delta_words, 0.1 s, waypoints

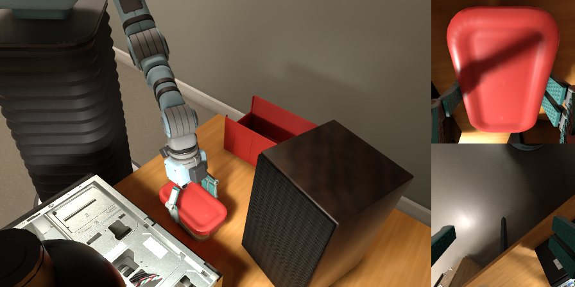R -632 461 435, 0 100 0, 100 0 9, 120. L -17 663 519, 14 98 -15, 72 0 70, 97. Camera 718, 4 67 75, 100 -5 0

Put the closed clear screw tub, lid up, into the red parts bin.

R right 1 L right 13 up 22 away 13 tipaway 1 close 5
